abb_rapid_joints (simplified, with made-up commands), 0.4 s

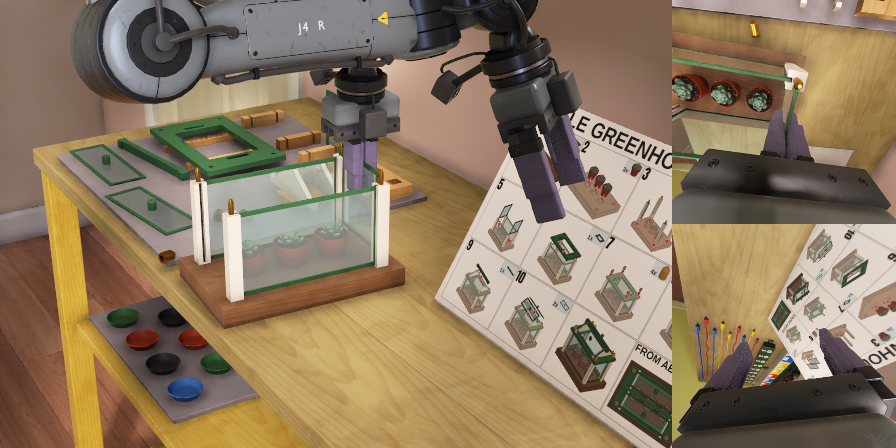R joints -13 20 -15 113 22 -81 34, 405 -304 261, 32 -22 -92, 56 83 0, 94. L joints -14 4 -34 93 22 -78 -62, 283 76 126, 0 0 -100, 97 25 0, 7. Torso joints 726. Base. Camera -17 -1251 688, 18 89 -42, 98 -20 0
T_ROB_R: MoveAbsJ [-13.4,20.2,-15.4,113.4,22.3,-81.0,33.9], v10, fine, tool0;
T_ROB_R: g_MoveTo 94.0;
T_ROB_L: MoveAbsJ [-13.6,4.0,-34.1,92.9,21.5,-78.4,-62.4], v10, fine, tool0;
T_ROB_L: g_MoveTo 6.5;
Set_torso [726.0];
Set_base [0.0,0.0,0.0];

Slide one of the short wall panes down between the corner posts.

T_ROB_R: MoveAbsJ [-13.4,20.1,-15.4,113.4,22.2,-81.0,33.9], v10, fine, tool0;
T_ROB_L: MoveAbsJ [-13.7,2.1,-32.6,89.5,22.2,-75.5,-64.8], v40, fine, tool0;
T_ROB_L: g_MoveTo 0.0;
